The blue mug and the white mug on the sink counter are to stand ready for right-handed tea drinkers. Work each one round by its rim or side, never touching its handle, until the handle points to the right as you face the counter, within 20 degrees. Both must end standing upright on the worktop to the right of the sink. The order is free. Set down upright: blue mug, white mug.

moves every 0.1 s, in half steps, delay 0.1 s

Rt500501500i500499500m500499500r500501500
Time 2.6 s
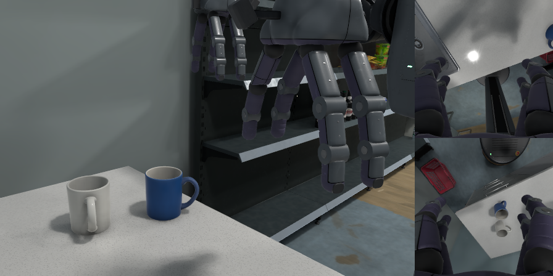C515 R505515446500600500532500405151t522413676i522587676m478587676r478413676e561436535 L527528345500600500468500595151t522588676i522412676m478412676r478588676e608478279

R503504505t500509500i500491500m500491500r500509500
R508512511t500512500i500488500m500488500r500512500
R516522523t500511500i500489500m500489500r500511500
R524534534t500508499i500490499m500490499r500510499
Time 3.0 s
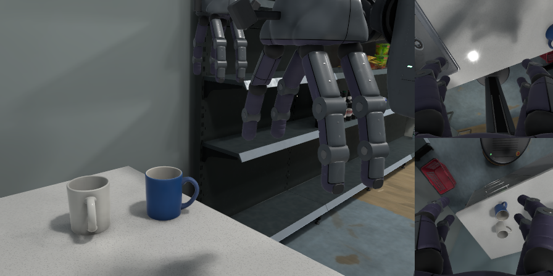C515 R506518448500600500532500405133t522424676i522576676m478576676r478424676e563439538 L527528345500600500468500595151t522588676i522412676m478412676r478588676e608478279

R528542544t500505500i500489500m500489500r500511500
R531546547t500505500i500489500m500489500r500511500
R531548544t500506500i500488500m500488500r500512500
R529548538502502499500t500508500i500489500m500489500r500511500
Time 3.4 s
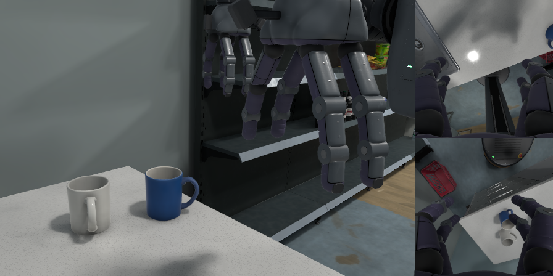C515 R513528458500600499532499405113t522431676i522563676m478563676r478437676e568454549 L527528345500600500468500595151t522588676i522412676m478412676r478588676e608478279

R524544534t500508500i500489500m500489500r500511500e533526523
R523542533t500508500i500490500m500490500r500510500e542488512
R524554534503502500500t500509500i500495500m500495500r500505500
R525574536500506500500t500509500i500496500m500496500r500504500
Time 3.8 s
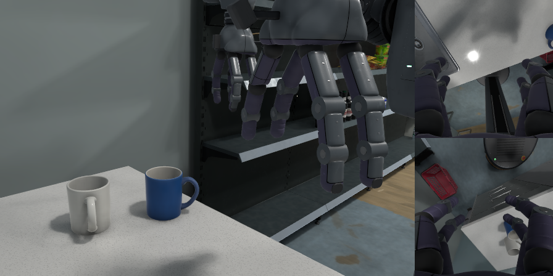C515 R518539466500600500531500405091t522441676i522551676m478551676r478449676e577455552 L527528345500600500468500595151t522588676i522412676m478412676r478588676e608478279

R514572520500508500500t500509500
R491550491500508500500t500502500i500490499m500490499r500510499
R475536468502506499500t500502500i500499500m500499500r500501500
R471528462502506499500t500506499i500493499m500493499r500507499
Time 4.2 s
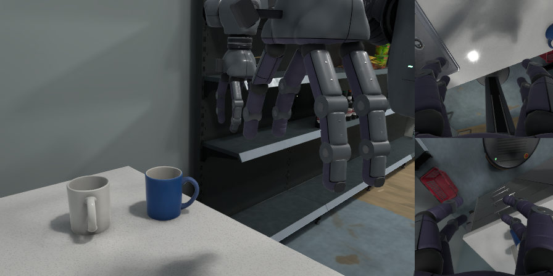C515 R517552464501600500525500403078t522448676i522546676m478546676r478454676e572461552 L527528345500600500468500595151t522588676i522412676m478412676r478588676e608478279

R477516467500506500500t500503500i500504500m500504500r500496500
R484504477500504503500t500501500
R489498484500502503500e480626492
R489498484501504502500
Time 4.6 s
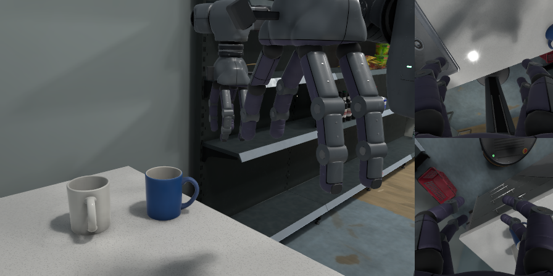C515 R513553459500600499522499403078t522451676i522548676m478548676r478452676e564488552 L527528345500600500468500595151t522588676i522412676m478412676r478588676e608478279

R485500482
R484502477500502500500
R487500478500502500500
R488498479
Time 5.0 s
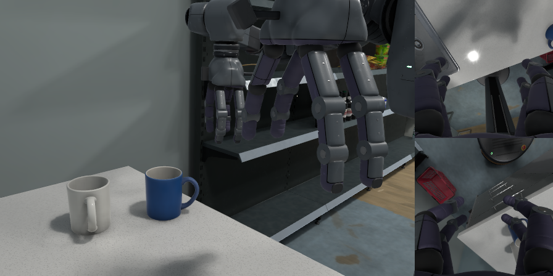C515 R509553454500600500520500402079t522451676i522549676m478549676r478451676e560506547 L527528345500600500468500595151t522588676i522412676m478412676r478588676e608478279

R478500469501504502500
R462500449500508500500
R449500431500508500500
R441502419500508500500
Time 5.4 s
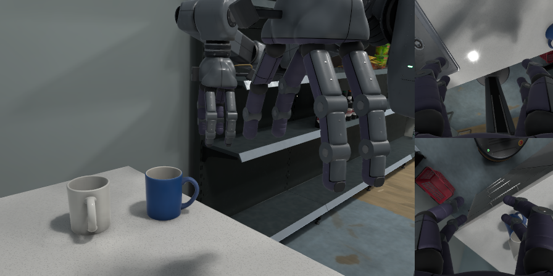C515 R502553444500600500516500401079t522451676i522549676m478549676r478451676e549520534 L527528345500600500468500595151t522588676i522412676m478412676r478588676e608478279

R440502415501510502500
R443504415501510502500e435504421
R444506420500510503500e438472439
R447508427498508501500e444458451
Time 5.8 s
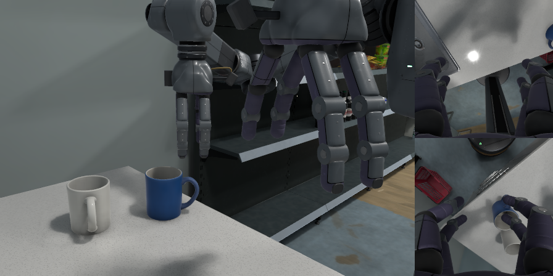C515 R489554426501600501508501400079t522451676i522549676m478549676r478451676e534522515 L527528345500600500468500595151t522588676i522412676m478412676r478588676e608478279

R452512436498508501500e453464455
R459516448497508502500e471482462
R470520460497506502500
R482520478
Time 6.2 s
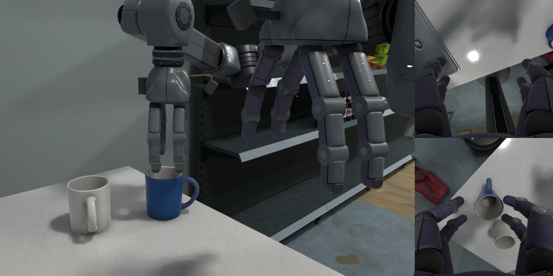C515 R480558413501600501503501400079t522451676i522549676m478549676r478451676e526518505 L527528345500600500468500595151t522588676i522412676m478412676r478588676e608478279

R491518491
R497510500
hold
hold
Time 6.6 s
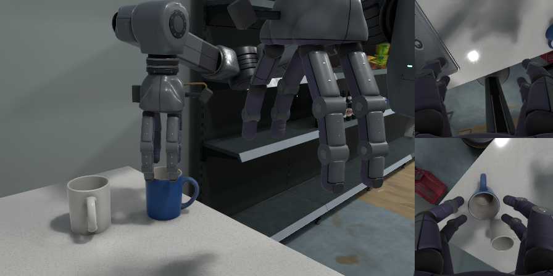C515 R480560412500600500503500400079t522451676i522549676m478549676r478451676e526519504 L527528345500600500468500595151t522588676i522412676m478412676r478588676e608478279

hold
R502508499
R502518499
R500528500
R500532500500498500500t500504500i500496500m500496500r500504500
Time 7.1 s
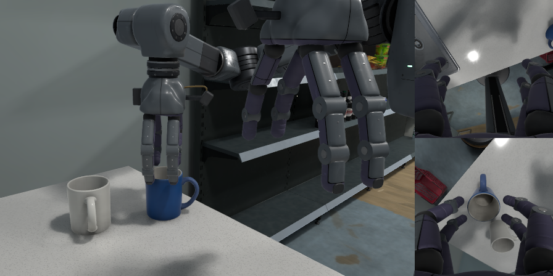C515 R480562412500600500503500400079t522451676i522549676m478549676r478451676e527520504 L527528345500600500468500595151t522588676i522412676m478412676r478588676e608478279

R500528500t500512500i500488500m500488500r500512500
R500518500t500512500
Rt500512500i500488500m500488500r500512500
Rt500502500i500497500m500497500r500503500
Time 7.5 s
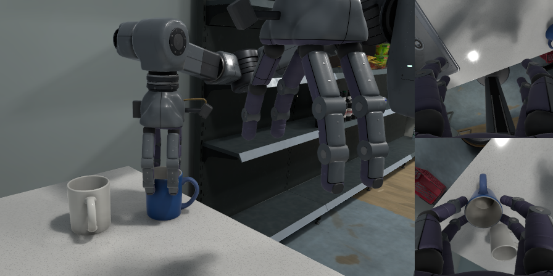C515 R480568412500600500504500400059t522461676i522539676m478539676r478460676e528521505 L527528345500600500468500595151t522588676i522412676m478412676r478588676e608478279

R500500500t500510498i500485497m500485497r500514497
Rt500519494i500472492m500472492r500527492
Rt500524493i500466489m500466489r500534489
R500500500500490500500
R500498500500478500500t500522493r500532490
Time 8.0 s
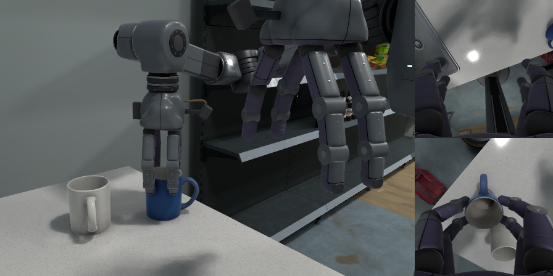C515 R480568412500600500505500400054t522464676i522537675m478537675r478463675e528521505 L527528345500600500468500595151t522588676i522412676m478412676r478588676e608478279

R500498500500462500500
R500498500500446500500
R501498502500430500500
R503498500500418500500
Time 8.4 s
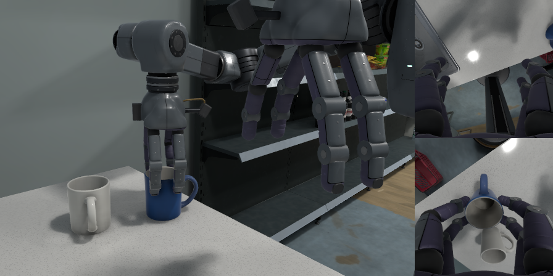C515 R480568412500600500545500411054t523464675i522537675m478537675r478463675e527519505 L527528345500600500468500595151t522588676i522412676m478412676r478588676e608478279

R502498499500412500500
R502498499500410500500
R500498500500410500500
R500498500500408500500
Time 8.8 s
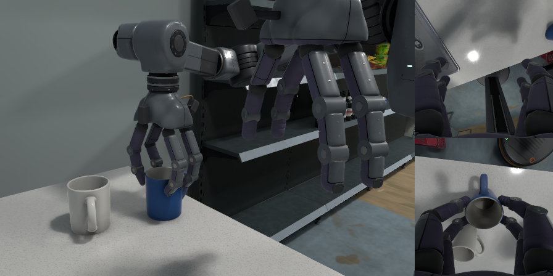C515 R480568412500600500587500451054t523464675i522537675m478537675r478463675e526516506 L527528345500600500468500595151t522588676i522412676m478412676r478588676e608478279

R500498500500408500500
R501498502500410500500
R501498502500414500500
R500498500500420500500
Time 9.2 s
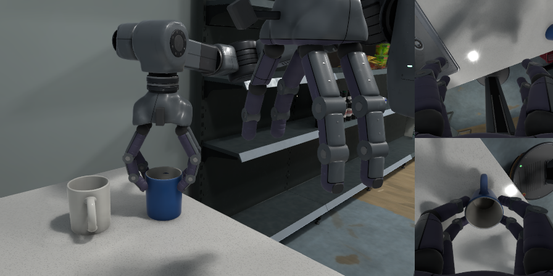C515 R480568412500600500597500526054t523464675i522537675m478537675r478463675e525513507 L527528345500600500468500595151t522588676i522412676m478412676r478588676e608478279

R502498499500430500500
R502498499500444500500
R500498500500460500500
R500498500500474500500
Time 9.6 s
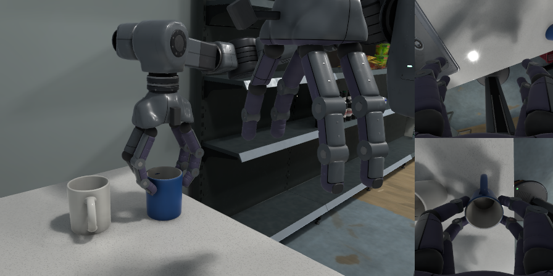C515 R480568412500600500578500562054t523464675i522537675m478537675r478463675e525512507 L527528345500600500468500595151t522588676i522412676m478412676r478588676e608478279

R500498500500488500500
R501498502500496500500
hold
hold
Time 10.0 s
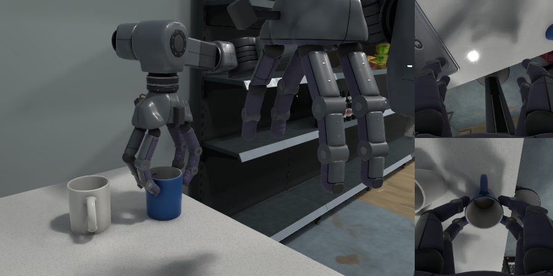C515 R480568412500600500572500569054t523464675i522537675m478537675r478463675e525512507 L527528345500600500468500595151t522588676i522412676m478412676r478588676e608478279

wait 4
R500496500
hold
hold
hold
Rt499511497i500483496m500483496r500517496
R502496499t500501500i500499500m500499500r500501500
R502494499t500499500i500501500m500501500r500499500
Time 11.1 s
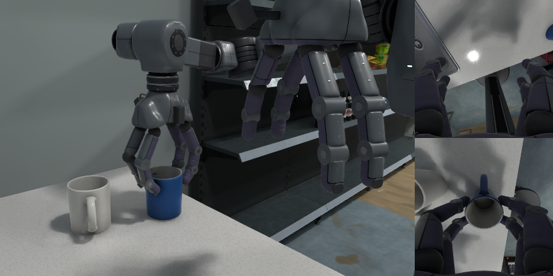C515 R480567412500600500572500569056t523463675i522538675m478538675r478463675e525511507 L527528345500600500468500595151t522588676i522412676m478412676r478588676e608478279

R500490500t500498500i500503500m500502500r500498500
R500482500t500497500i500503500m500503500r500497500
R500470500t500492500i500507500m500508500r500492500
R497456500500494500500t500489500i500509500m500511500r500488500
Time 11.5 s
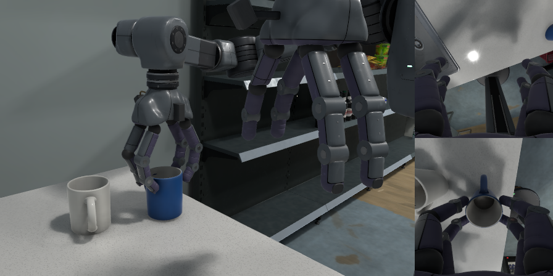C515 R480565412500600500572500569062t523460676i522541676m478541676r478460676e524510507 L527528345500600500468500595151t522588676i522412676m478412676r478588676e608478279

R494446499500484500500t500492500m500511500r500491500
R485454493500464500500m500505500r500496500
R478468489500444500500m500501500
R474480487500436500500m500498500
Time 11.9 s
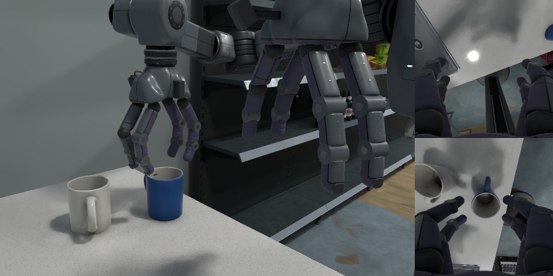C515 R477554411500600500552500586079t523451676i522549676m478551676r478451676e522506505 L527528345500600500468500595151t522588676i522412676m478412676r478588676e608478279

R474486487500434500500
R472492488500434500500
R473496490500432500500
R473496490500432500500
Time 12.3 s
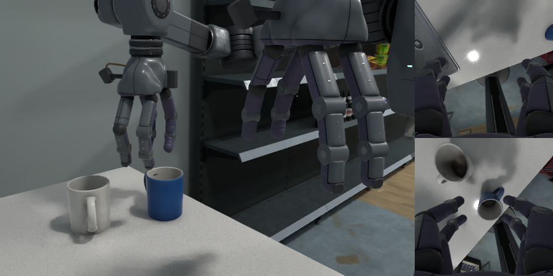C515 R471552408500600500510500600079t523451676i522549676m478550676r478451676e519504500 L527528345500600500468500595151t522588676i522412676m478412676r478588676e608478279

R474498487498432501500
R474500487498434501500
R472502488501434502500
R472502488501432502500
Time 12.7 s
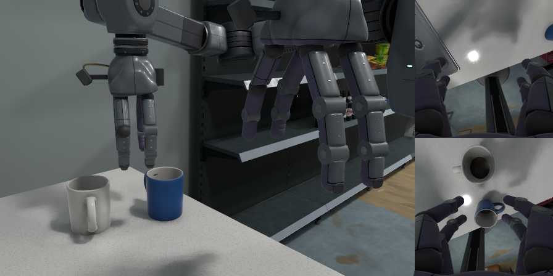C515 R465552405500600500453500588079t523451676i522549676m478550676r478451676e517501495 L527528345500600500468500595151t522588676i522412676m478412676r478588676e608478279

R472500488498432501500
R475502488498434501500
R473500490500434500500
R472500488500432500500
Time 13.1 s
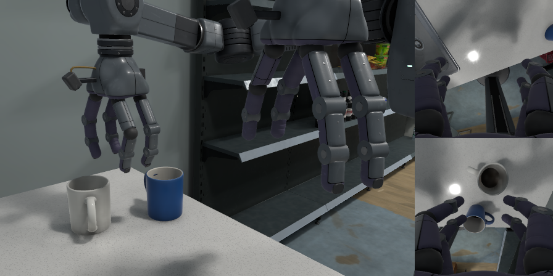C515 R459552403500600500420500559079t523451676i522549676m478550676r478451676e516499490 L527528345500600500468500595151t522588676i522412676m478412676r478588676e608478279

R474504487498432501500
R474506487498434501500
R474506487501436502500
R476508490501438502500
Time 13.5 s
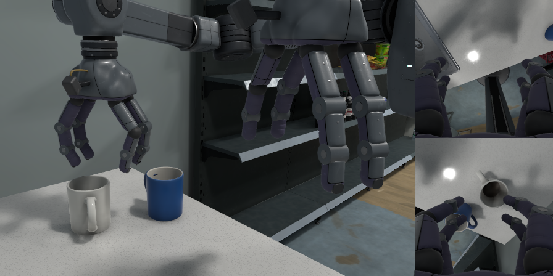C515 R453553400501600500401501512079t523451676i522549676m478550676r478451676e514497484 L527528345500600500468500595151t522588676i522412676m478412676r478588676e608478279

R479512491498444501500
R481514491498452501500
R485516493500462500500
R490518497500476500500
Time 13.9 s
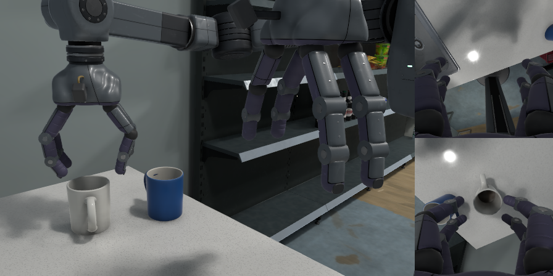C515 R448556397501600500405501469079t523451676i522549676m478550676r478451676e514497480 L527528345500600500468500595151t522588676i522412676m478412676r478588676e608478279

R493518497501486502500
R499512498
R500504500498498501500
hold
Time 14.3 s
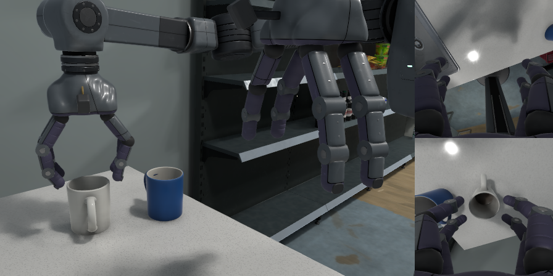C515 R447559397500600501407500463079t523451676i522549676m478550676r478451676e514498479 L527528345500600500468500595151t522588676i522412676m478412676r478588676e608478279

hold
R500510500
R500522500500498500500
R500532500
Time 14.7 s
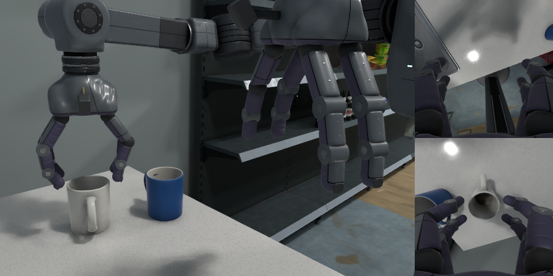C515 R447561397500600500407500463079t523451676i522549676m478550676r478451676e514499480 L527528345500600500468500595151t522588676i522412676m478412676r478588676e608478279

R500536500t499504500i500496500m500496500r500504500
R500530500t499512500i500488500m500488500r500512500
R501518502m500488500r500512500
R501508502t500512500i500488500m500488500r500512500
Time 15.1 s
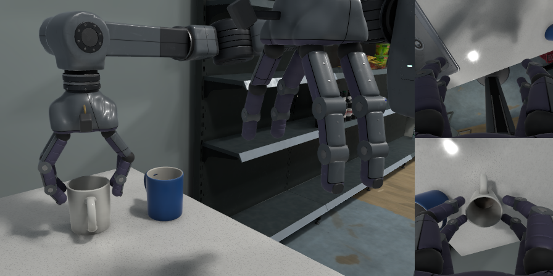C515 R447567397500600500408500462066t522458676i522543676m478543676r478457676e515501479 L527528345500600500468500595151t522588676i522412676m478412676r478588676e608478279

Rt500503500i500496500m500496500r500504500
Rt500510498i500484497m500484497r500515497
Rt500519494i500471491m500471491r500528491
Rt500524492i500465488m500465488r500534488
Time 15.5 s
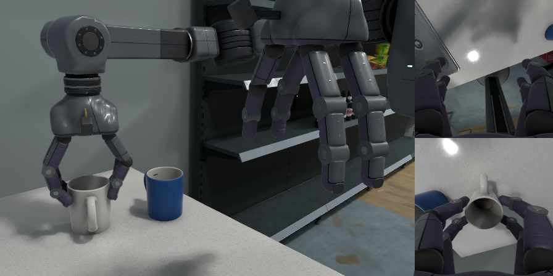C515 R447568397500600500407500462055t522463676i522538676m478538676r478463675e515501479 L527528345500600500468500595151t522588676i522412676m478412676r478588676e608478279

Ri500466489r500533489
Rm500467489
R500500500
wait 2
R500500497500510500500
R500500497500524500500
R500500500500540500500
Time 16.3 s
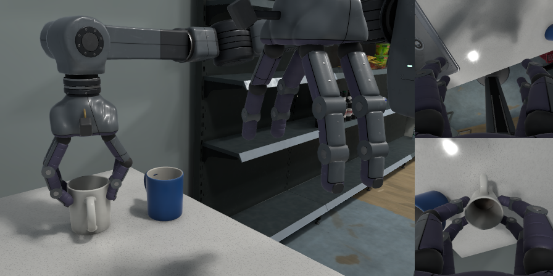C515 R447568397500600500405500470054t522464675i522537675m478537675r478464675e515501479 L527528345500600500468500595151t522588676i522412676m478412676r478588676e608478279

R500500503500556500500
R500500503500574500500e500510497
R500500500500586500500
R500500500500592500500
